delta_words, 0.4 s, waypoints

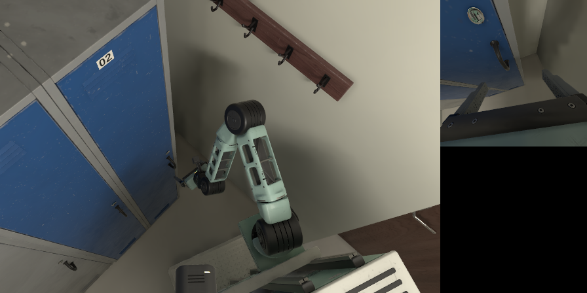R -10 1532 436, -44 77 47, 75 3 66, 110. Camera 2594, 8 94 34, 100 -8 0

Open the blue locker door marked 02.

R left 22 up 2 near 14 tipaway 5 ccw 7 tipleft 3
